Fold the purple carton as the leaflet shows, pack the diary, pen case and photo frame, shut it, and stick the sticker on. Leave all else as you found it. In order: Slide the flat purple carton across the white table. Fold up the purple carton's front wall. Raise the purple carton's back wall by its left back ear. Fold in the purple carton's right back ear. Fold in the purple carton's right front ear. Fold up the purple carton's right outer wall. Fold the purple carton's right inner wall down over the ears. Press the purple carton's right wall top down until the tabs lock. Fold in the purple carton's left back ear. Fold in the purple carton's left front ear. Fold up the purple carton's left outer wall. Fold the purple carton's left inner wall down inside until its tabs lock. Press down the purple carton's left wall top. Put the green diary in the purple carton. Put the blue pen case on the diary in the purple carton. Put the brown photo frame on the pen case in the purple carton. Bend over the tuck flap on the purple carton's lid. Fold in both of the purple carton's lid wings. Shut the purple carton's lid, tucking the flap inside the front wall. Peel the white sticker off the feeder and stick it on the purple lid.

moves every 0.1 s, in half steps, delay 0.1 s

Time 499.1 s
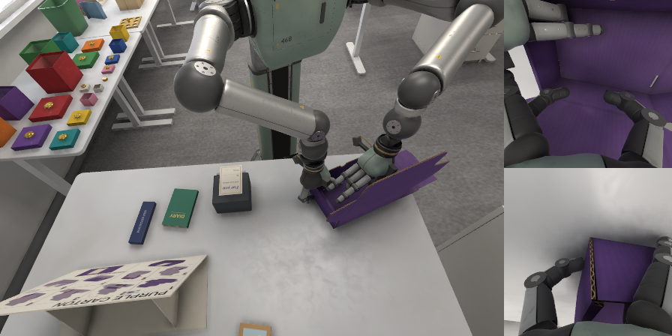C554 R533690350505599487580503560008t500487629i523598633m500512631r477598633e471576357 L571668347481596481591524534046t500532629i523397629m500468632r477398629e635579415

R495502509507504517500 L530496522
R495502507505504515500r500502498 L506498506
R494504504m500499499
hold
Rt500501499m500499499
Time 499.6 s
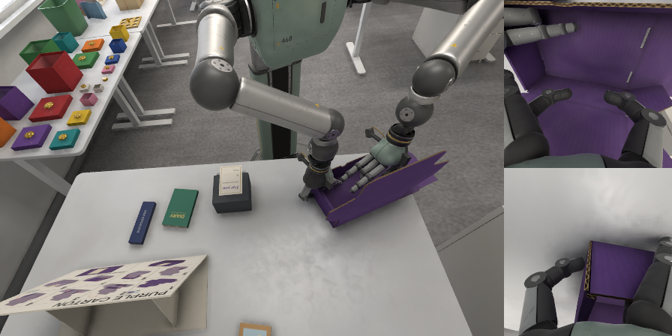C554 R533690351496600493581507558009t500487629i523599632m500513631r477599632e476576357 L577667351483596479592524533044t500532629i523397629m500470631r477398629e639578418

hold
hold
hold
L497500501498500499500
hold
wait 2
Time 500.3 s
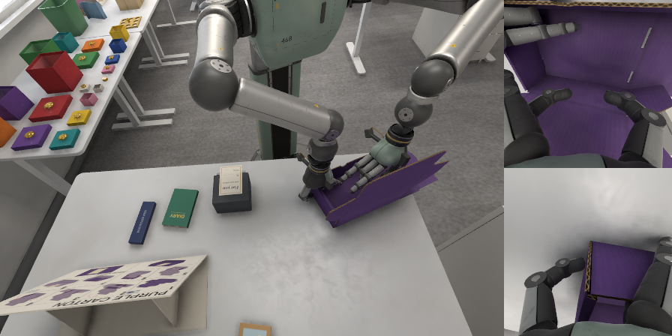C554 R533690351497600493582507557008t500487629i523599632m500513631r477599632e476576357 L577667351483596478592524532044t500532629i523397629m500470631r477398629e639578418

Rt500502499m500497498r500501499 L532496522492512497500
Rt500505497i500497502m500491495r500499500 L567492543486524493500
Rt500509495i500494505m500485491r500497502 L585492554482528491500
Rt500512493m500480488r500494505 L583494553479530493500
Ri500494505m500481488r500493506 L582496549480530491500e562498593
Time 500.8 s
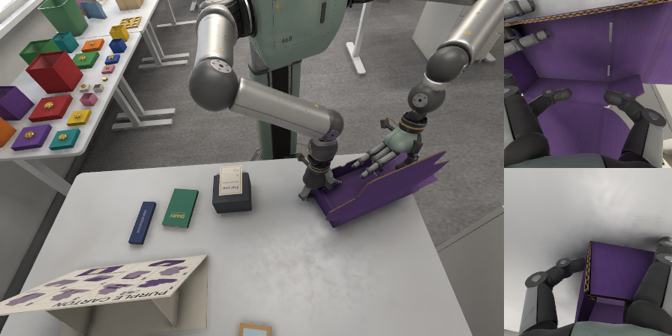C554 R533690351497600493582506557006t500488629i523598633m500512630r477598633e475576357 L593666360483594469597521511044t500532629i523397629m500470631r477398629e654578435

Ri500494505r500492506 L579500541482528491500
Rt500512492i500494505m500481487 L574522514485528488500
Ri500493505 L569546485486528485500
Ri500492506r500494505 L565556466486528485500
L556556463488524485500
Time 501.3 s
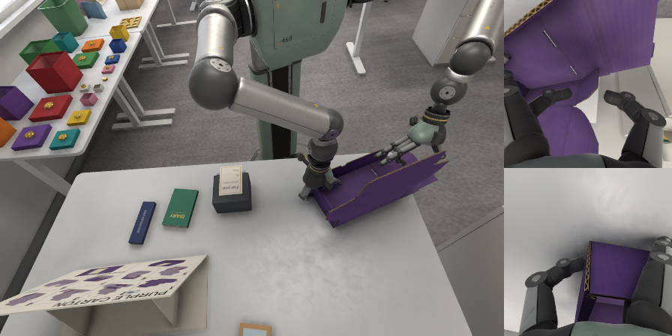C554 R533690351497600493582506557006t500488629i523597634m500512631r477598633e475576357 L612672362484591461598511485044t500532629i523397629m500470631r477398629e662581448

Ri500493505 L517546453493514491500
R495504502498498506500i500492506r500492506 L473536446497506497500e469518438
L445520457e465510437
L440506478500498500500
L451496506507488505500
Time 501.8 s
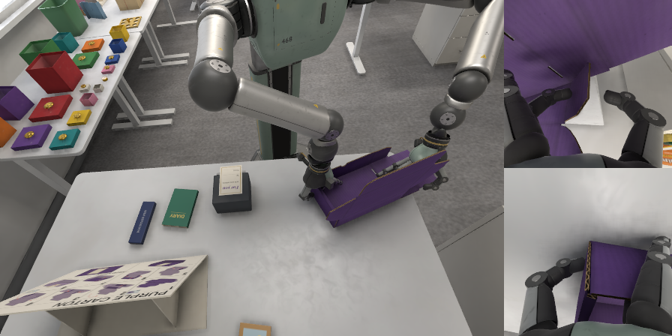C554 R533690351497600494582506558006t500488629i523596635m500512631r477598633e475576357 L608683350485590459597505475044t500532629i523397629m500470631r477398629e656586438

L465492526513478511500
L470492530519472513500
L463494527521472514500
L455494518521474512500
L454494511521474512500
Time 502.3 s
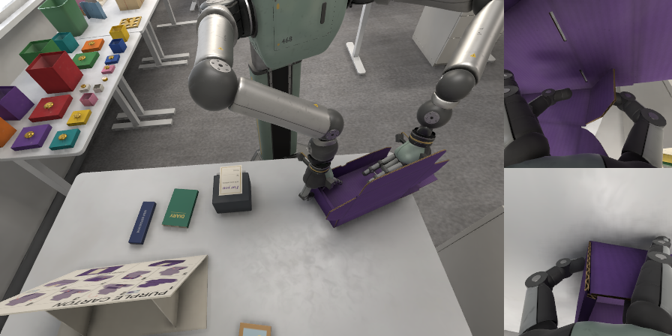C554 R533690352497600494582506558006t500488629i523596635m500512631r477598633e475576357 L598681356483594470598518500044t500532629i523397629m500470631r477398629e653586433

L453496500522472510500
L453496489523472508500
L457498478523474506500t500499500e446498438
L462496476521476506500
L485486495513482511500
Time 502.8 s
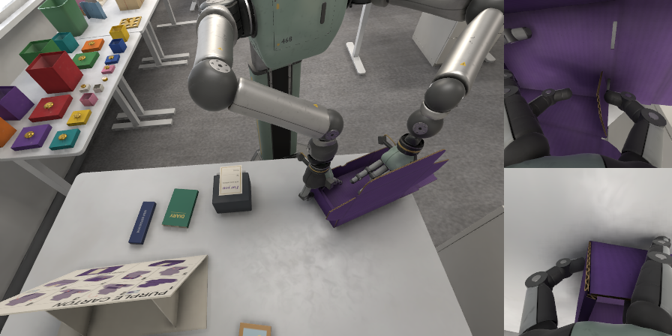C554 R533690351497600494582506558006t500488629i523596635m500512631r477598633e475576357 L587681353481597485593522529045t500533629i523397629m500470631r477398629e642586420

L510478519505488517500
L531468539498488523500
L534462546498486525500t500499499
L524464547498476518500
L508470543499468508500
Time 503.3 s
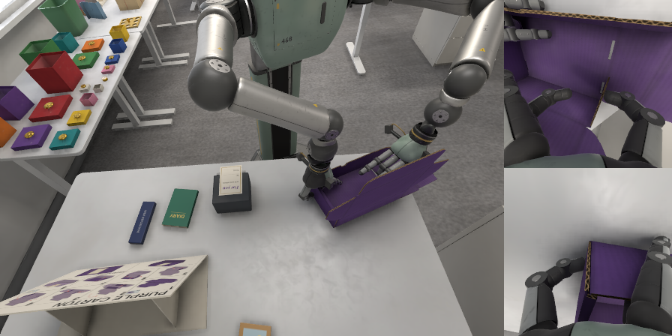C554 R533690352497600494582506558006t500488629i523595636m500512631r477598633e475576357 L592673362467592482582538543044t500531629i523397629m500470631r477398629e655587436

L502474541499466504500
L502474541499464504500
L502476541499464502500
L500482540500464500500e513494528
L500492536503466499500e507492515
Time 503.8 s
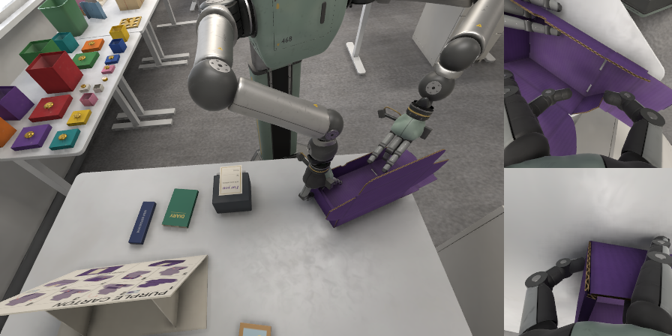C554 R533690352497600494582506558006t500488629i523595636m500512631r477598633e475576357 L593666372473592470562540567044t500531628i523397629m500470631r477398629e661587448

L500502534505466498500
L500506534505464498500
L501504532503464497500
L500504534506464496500
L499504532506468496500
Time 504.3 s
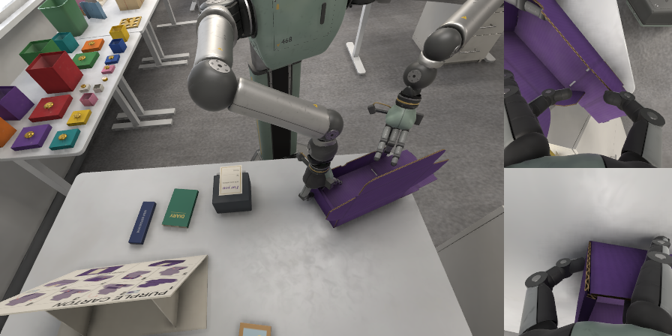C554 R533690352497600494582506558006t500488629i523595636m500512631r477598633e475576357 L595668381485593467537536586044t500531628i523397629m500470631r477398629e662587449

L498502518503480499500
hold
hold
L499498502
L499504502501500498500
L496528505
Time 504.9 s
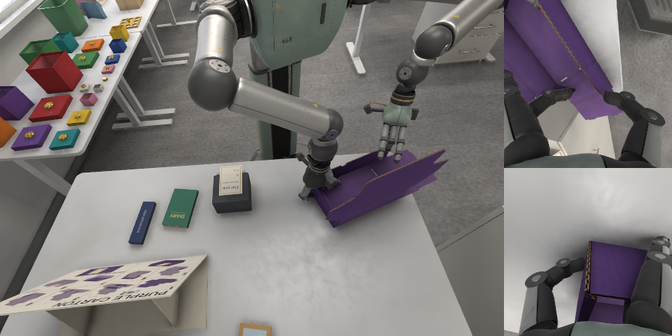C554 R533690352497600494582506558006t500488629i523595636m500512631r477598633e475576357 L595668383489594467530535589044t500531628i523397629m500470631r477398629e662587448

L493554508
L492556510497508501500e501532509
L491544507495520502500e508522520
L491530507495528502500
L488520509494530504500
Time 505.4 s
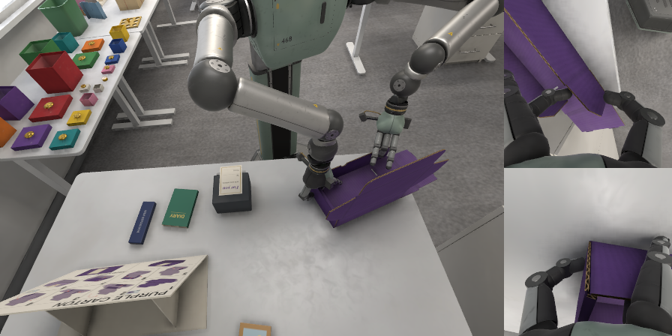C554 R533690351497600494581506558006t500488629i523595636m500512631r477598633e475576357 L593679385486593467536536586044t500531628i523397629m500470631r477398629e662593450

L490516505492530504500
L496514499493528502500
L509510486497522501500
L520506469499516502500
L517500453499520502500
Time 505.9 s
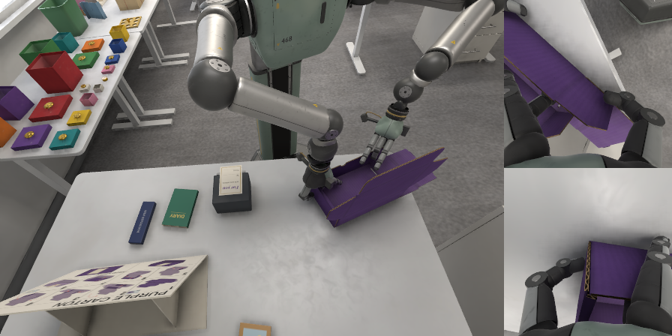C554 R533690352497600493581506558006t500488629i523595636m500512631r477598634e475576357 L593684383475591468556541572044t500531628i523397629m500470631r477398629e663596454

L506496449500528500500t500501501
L492488450500532500500
Rt500512493m500481486 L481484453498532499500
L468484459498532499500e473486444
L458484468501532498500
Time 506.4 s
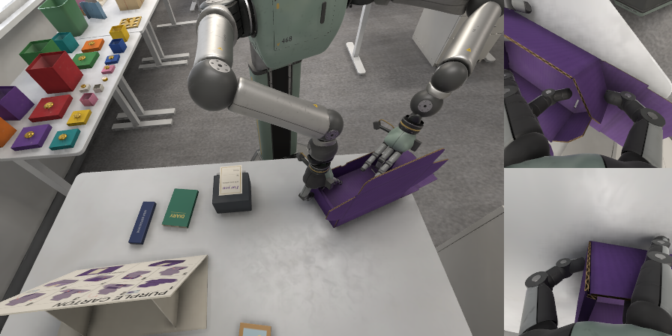C554 R533690351497600494582506558006t500488629i523595636m500512631r477598634e475576357 L593683372468591475571541557045t500533630i523397629m500470631r477398629e660594446

L452486479501532498500t500499499
L449492488500530500500t500498499
L455494495500522500500
L468494501499512502500
L504482506493504514500
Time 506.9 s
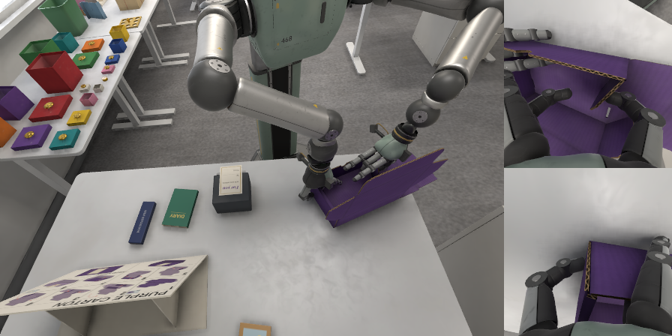C554 R533690351497600494582506558006t500488629i523595636m500512631r477598634e475576357 L581680366463591484584541535045t500533629i523397629m500470631r477398629e653592433

L540472512489500524500t500498499
L570472517492500523500
L584480515495500513500e534488565
L590488511t500500501
L595494513501500496500t500501501
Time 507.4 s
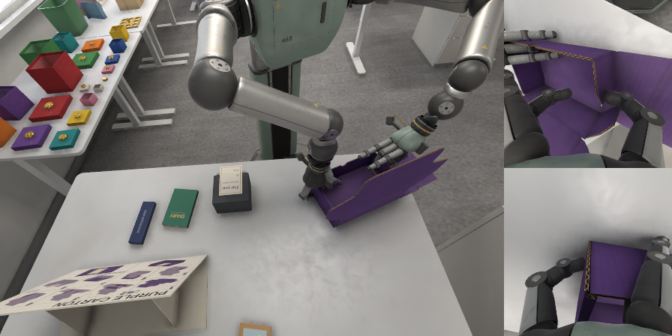C554 R533690352497600494582506558006t500488629i523595636m500512631r477598634e475576357 L595674369449584480578555531043t500531628i523397629m500470631r477398629e662591450

L593504519507500487500
L590514526509500482500
L589518530508500477500
L587524529508500477500e502486507
L567542522504500489500e501500504
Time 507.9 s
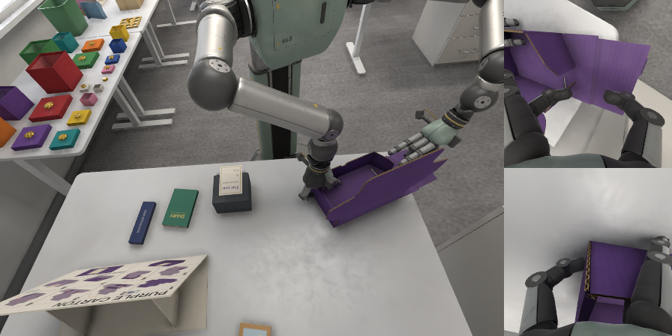C554 R533690352497600494581506558006t500488629i523595636m500512631r477598634e475576357 L620677375461591484585542533044t500532629i523397629m500470631r477398629e665587456

L543558516500498500500
L520542509499500504500
L505514504499500502500
hold
L496496501
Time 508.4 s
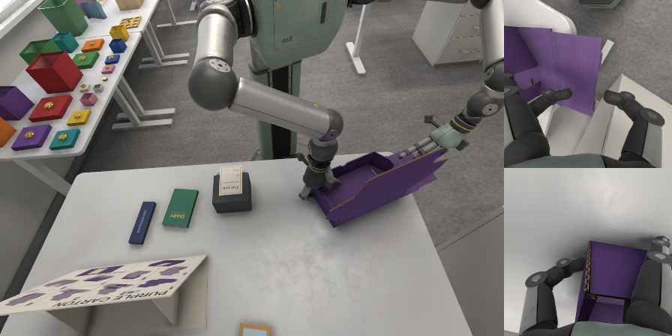C554 R533690352497600494581506558006t500488629i523595636m500512631r477598634e475576357 L629687378462591485585541534044t500532629i523397629m500470631r477398629e665590458

hold
hold
hold
L496496501
hold
hold
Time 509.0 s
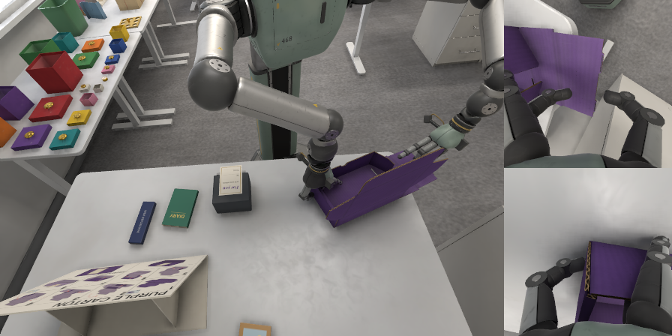C554 R533690352497600494581506558006t500488629i523595636m500512631r477598634e475576357 L629686378462591485585541534044t500532629i523397629m500470631r477398629e665590458

hold
L492522504497500508500
L485542507495500513500
L472534501497498509500
L460514488
L449502482499500497500
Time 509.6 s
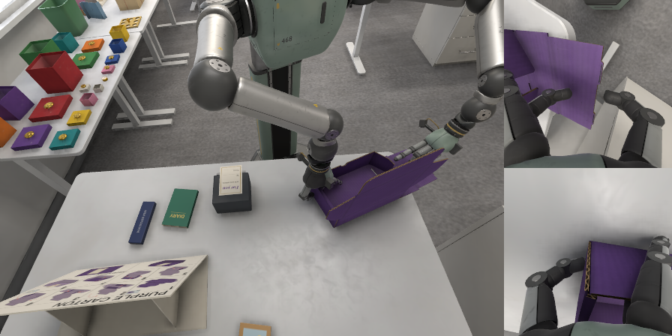C554 R533690352497600494581506558006t500488629i523595636m500512631r477598634e475576357 L626692378456588483582547533044t500532629i523397629m500470631r477398629e665594458

L447496481502500494500
L459486485506500483500
L474476491510500472500
L483474494514500467500e473466433
L488478498515500463500
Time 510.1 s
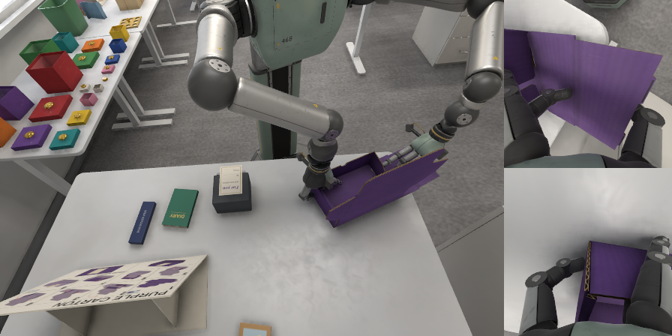C554 R533690351497600494581506558006t500488629i523595636m500512631r477598634e475576357 L615691374467593486586536535044t500532629i523397629m500470631r477398629e662593449

L492484497515500463500
L490488498515502463500
L476486491515502463500t500499499
L460480486515500463500e419468399
R497506501 L460472486514500467500r500499499e414454408
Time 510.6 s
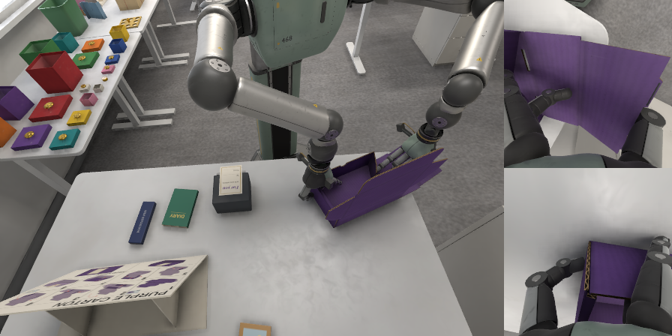C554 R533690351497600494582506558006t500488629i523595635m500512631r477597634e475576357 L613687373498600499593502537045t500533629i523397629m500470631r477398629e651586431

L468464489512500466500t500498500e412450420
L468458488512500468500e402450424
L463456485511500474500t500495499e402452435
L456456482505500491500t500494499e429450462
L447454481497500509500e469452491
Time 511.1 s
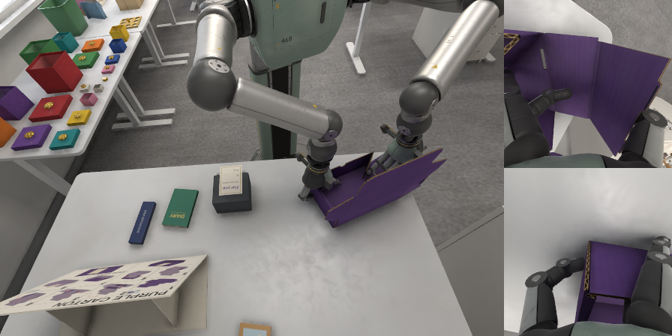C554 R533690351497600494582506558006t500488629i523596635m500512631r477597634e474576357 L605678370526596510589472536047t500535629i523398630m500470631r477398629e628573411

L444458480490500522500t500494499i500499499e502472507
L440464478488500528500e517490512
L437476475489500530500e517500511
L433486474489500530500
L442500477488500528500t500499499
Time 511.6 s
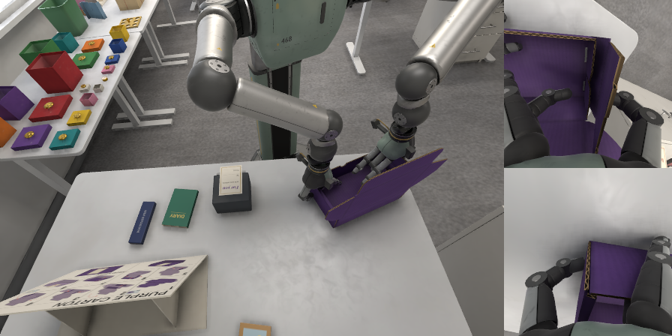C554 R533690351497600494581506558006t500488629i523595636m500512631r477597634e475576357 L589668364508600503592491538042t500530629i523397629m500470631r477397629e628566412

L457514484489500524500
L471528492493500521500
L488528498494500517500t500499500
L516488508490500522500
L540446519487500529500t500500501
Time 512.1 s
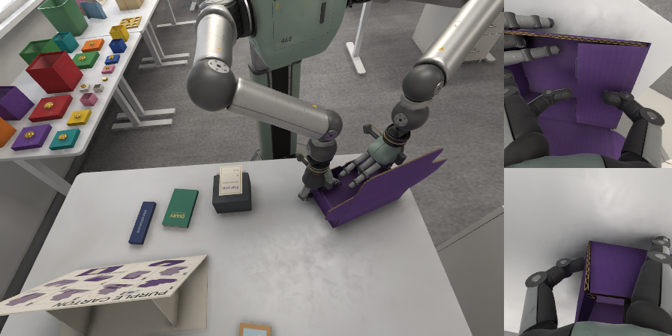C554 R533690351498600494582506558006t500488629i523595635m500512631r477597634e475576357 L579671360486599494592515537042t500530628i523397629m500470631r477397629e638573418

L559438530486500533500t500501501
L567450537485500535500e594506617
L574466543488502534500t500502501r500500501
L579480547488502534500
L582492551489500532500
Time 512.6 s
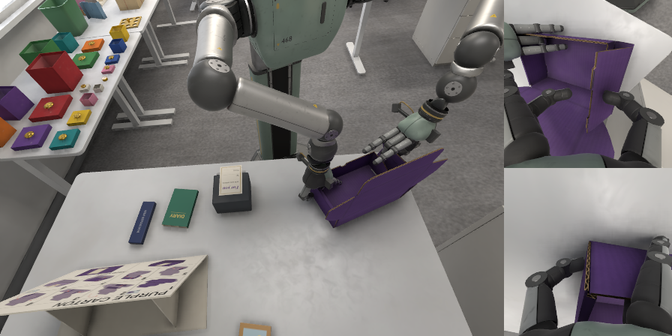C554 R533690351497600494581506558006t500488629i523595636m500512631r477597634e474576357 L593659367460590484584543534043t500530629i523397629m500470631r477396628e658574442

L584502556489500530500
L583512558487500529500r500499499
L577528553489500526500
L553558540492500523500
L527578527494500517500e502530513
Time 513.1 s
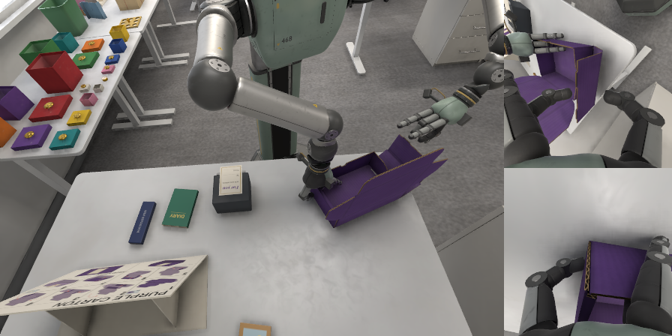C554 R533690351497600494581506558006t500488629i523594636m500512631r477597634e475576357 L615660381437573474568568527044t500531629i523397629m500470631r477399630e668583473

L508556513497500509500
hold
hold
hold
L487502495t500497500m500502500r500499499
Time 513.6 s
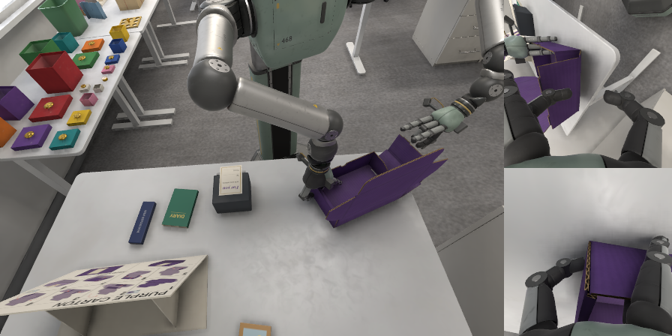C554 R533690351498600494581506558006t500488629i523594636m500512631r477597634e475576357 L619671384431567472562575525044t500531629i523397629m500470631r477399630e669587475

L476508489499500502500t500494500m500505500
L472510488m500509500
L472510490499500502500t500495500m500505500
L472508490m500505500
L474508491499500502500m500504500
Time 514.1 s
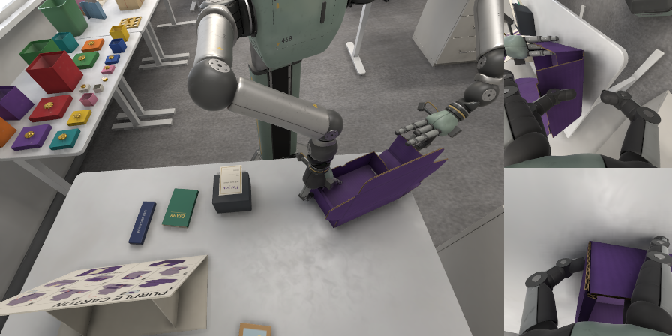C554 R533690351497600494581506558006t500488629i523594636m500512631r477597634e475576357 L613674382430566472561576524031t500526629i523397629m500477631r477399631e668590471

L472510490t500498500
L470512489499500502500t500497500
L462518486t500496499m500501500
L454522481t500498498i500502502m500505498r500499499
L447504481t500495497i500506505m500511495r500502502e493508468
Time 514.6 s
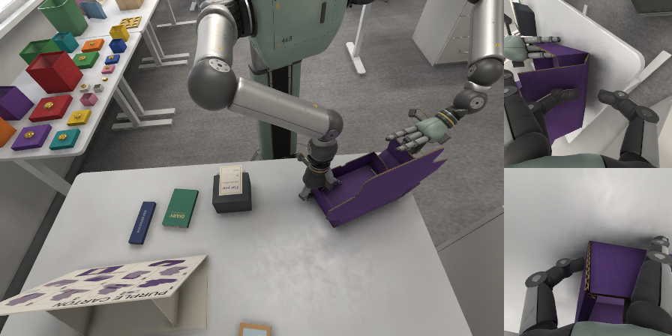C554 R533690351497600494581506558006t500488629i523594636m500512631r477597634e475576357 L606677379429564472560577524025t500523629i523397629m500481631r477399631e667592467

L444482480t500493496i500506505m500513494r500505504e493498472
L442472479t500494497i500506505m500508498r500508506e493494468
L442470479t500501502i500496497m500490506r500496496e491492465
L455480484501498490500m500484509
L468492489506498479500m500482508r500493494
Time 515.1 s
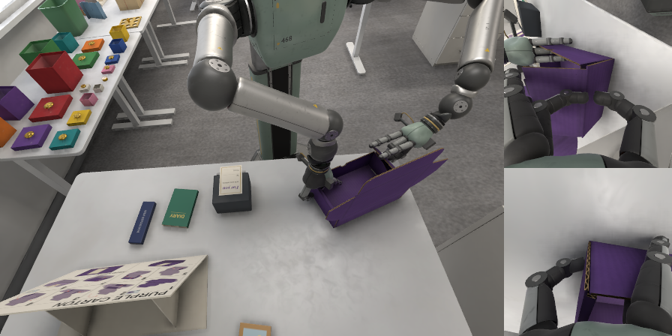C554 R533690351497600494581506558006t500488629i523595636m500512631r477597634e475576357 L591673373429565472560576524011t500518627i523400632m500489627r477402633e665591458

R497506503 L481500495508498471500m500486506
L488504498508496465500m500490504
L490508498509496463500t500501501
L490510498511494464500m500498502
L490514499511492464500t500497500m500504498
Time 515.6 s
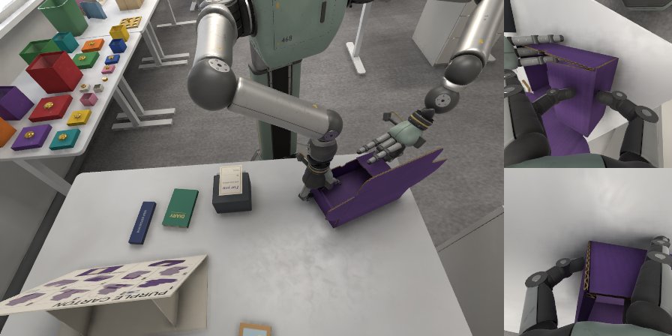C554 R533690351497600494581506558006t500488630i523595636m500511631r477597634e475576357 L588674371452584475578554531029t500521628i523399630m500474632r477398629e661585446

L492518499509490463500t500495499i500501501m500509496r500503503e460472428
L492522499509490463500i500502502r500505504
L494524500510490465500r500506505
L493528502508492473500t500495499m500505499
L495534502506496483500i500501501m500502501
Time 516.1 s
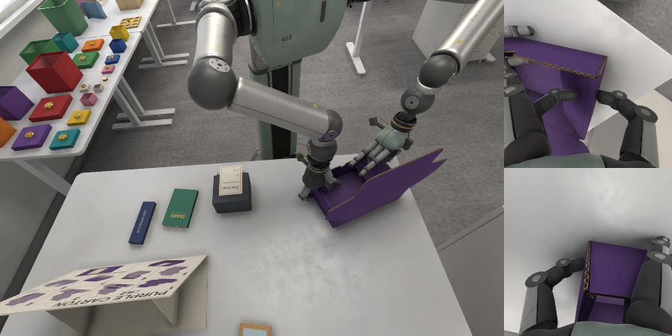C554 R533690351498600494581506558006t500488630i523595636m500511631r477597634e475576357 L588678371483597480588524542023t500521628i523400632m500480628r477403633e650579429

L495540502505496487500t500494498i500501501
L496538501504496489500i500502501m500503500r500502501
L496536501504496489500t500493498i500502501m500505499r500503502
L495534502504496489500t500493498i500502501r500504503
L495522502503498492500i500506504m500505499r500504503
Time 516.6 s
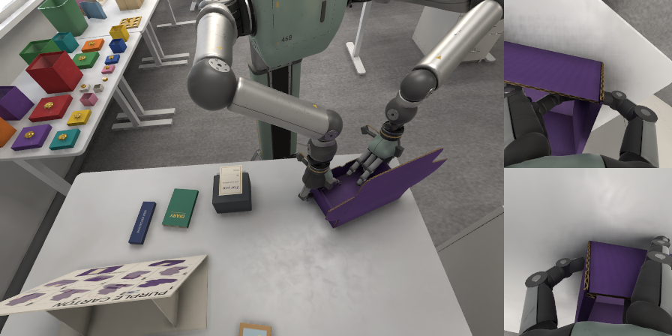C554 R533690351497600494581506558006t500488630i523595636m500511631r477597634e475576357 L588686371495599484588512546022t500520628i523403634m500480630r477406635e645582423

Lt500493497m500507498r500504503
Lt500492497i500506504m500509498r500505503
Lt500491496i500506504m500510497r500505503
Li500505503
L497508503498500506500t500490496m500511497
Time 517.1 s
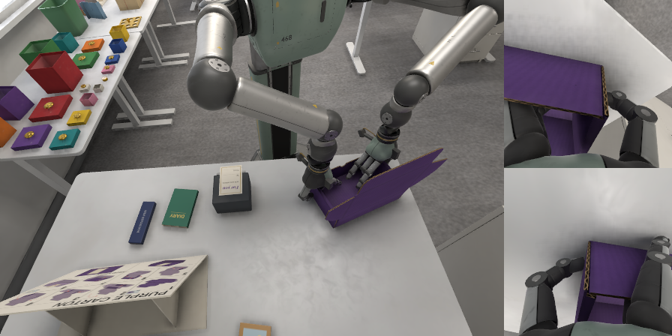C554 R533690351497600494581506558006t500488630i523595636m500511631r477597634e475576357 L588688372498599484588509546024t500520628i523411639m500478630r477412640e642583421

L499506504497500509500t500489495m500512496
L500504506496498511500m500513496
L500504506497498509500t500489495m500514495
L498504506498500506500m500514494
Lt500489495i500501501m500516493
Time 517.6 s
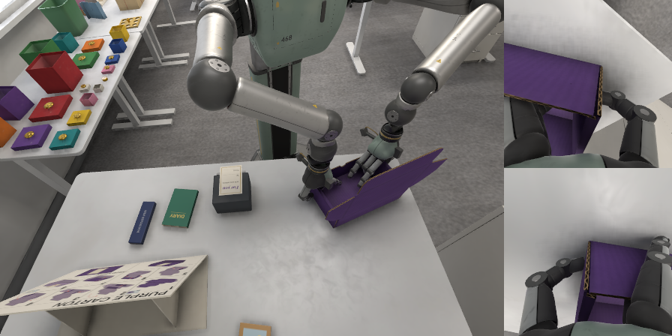C554 R533690351497600494581506558006t500488630i523595636m500511631r477597634e475576357 L588688372492598481587516546023t500518628i523413640m500478631r477413641e647584426

hold
Lt500489494i500502501m500517492r500502501
Lt500488494i500502501m500518491
hold
Lt500487493i500502501m500520490r500502501
hold
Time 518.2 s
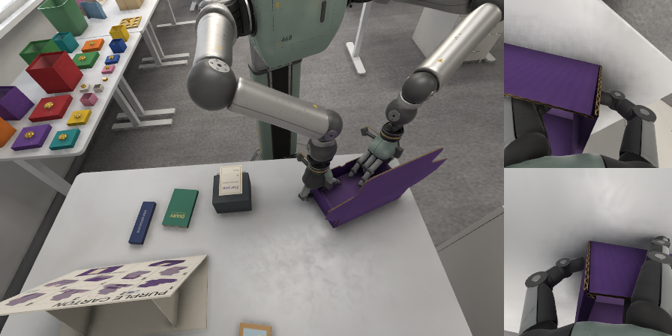C554 R533690351498600494581506558006t500488630i523595636m500511631r477597634e475576357 L588688372491598481588517545022t500518628i523415641m500478631r477415641e647584426

Li500503502m500521489r500503502
Lt500486492m500522489
hold
Lt500485491i500503501m500523488r500503501
hold
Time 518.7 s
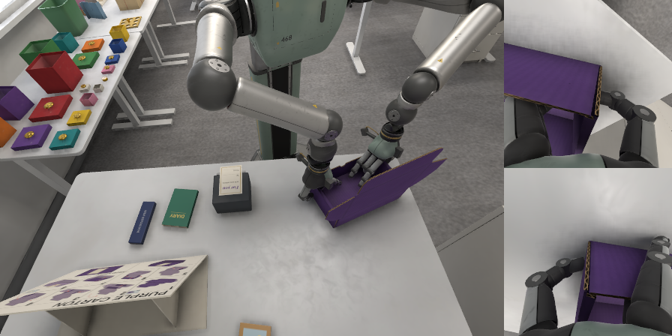C554 R533690351498600494581506558006t500488630i523595636m500511631r477597634e475576357 L588688372491598481587517545022t500518628i523418643m500479631r477418643e647584426

hold
Lt500485491i500502501r500502501
hold
L495502502
Lt500485491m500517491
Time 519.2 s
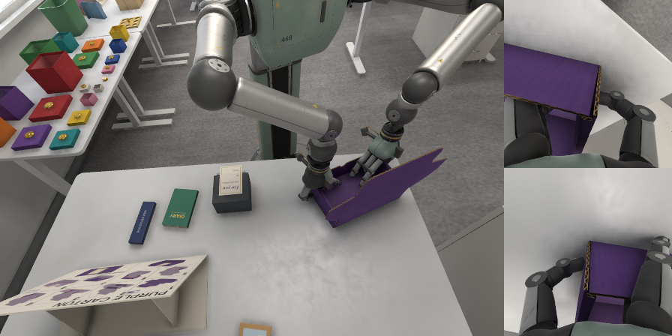C554 R533690351497600494581506558006t500488630i523595636m500511631r477597634e475576357 L589688372491598481587517546015t500517627i523422645m500484629r477422645e648584426

hold
hold
hold
Lt500489493m500511494r500501500
Lt500491494m500508496
